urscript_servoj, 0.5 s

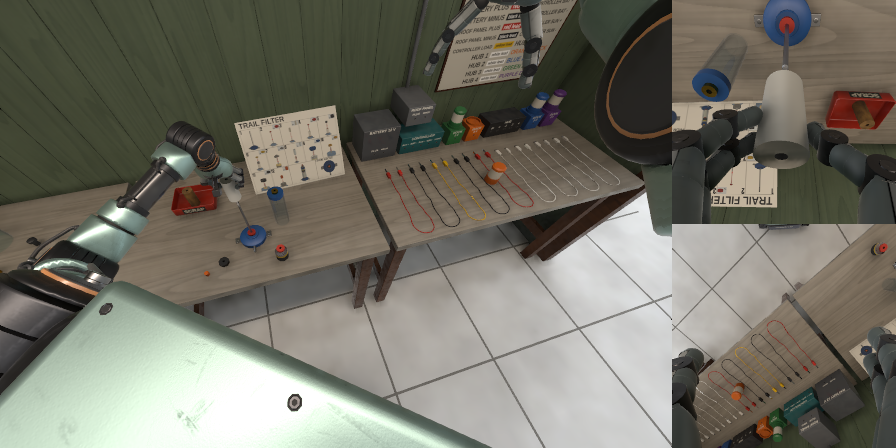R joints 112 -20 5 8 -115 -68, 623 -20 670, 0 0 -100, 0 100 0, 126, tips 0 -75 146, 12 74 147, -12 74 147. L joints 7 53 97 39 -83 -51, 519 535 302, 33 21 -92, -55 83 -1, 32, tips 0 24 145, 12 -24 147, -12 -24 146. Torso joints 894. Base. Camera 123 29 865, 54 21 -81, 37 -93 0
servoj([1.9466, -0.3456, 0.0787, 0.1367, -2.0015, -1.1900]) # right
rq_move(0) # right
set_thumb([0.000, -0.075, 0.146]) # right
set_index([0.012, 0.074, 0.147]) # right
set_middle([-0.012, 0.074, 0.147]) # right
servoj([0.1243, 0.9184, 1.7010, 0.6835, -1.4500, -0.8890]) # left
rq_move(191) # left
set_thumb([0.000, 0.024, 0.145]) # left
set_index([0.012, -0.024, 0.147]) # left
set_middle([-0.012, -0.024, 0.146]) # left
set_torso([0.894])
set_base([0.000, 0.000, 0.0000])

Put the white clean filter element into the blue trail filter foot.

servoj([1.9489, -0.3456, 0.0746, 0.1373, -1.9996, -1.1903]) # right
servoj([0.1233, 0.8960, 1.6861, 0.6625, -1.4390, -0.9004]) # left
rq_move(220) # left
set_thumb([0.000, 0.013, 0.142]) # left
set_index([0.012, -0.015, 0.144]) # left
set_middle([-0.012, -0.015, 0.144]) # left
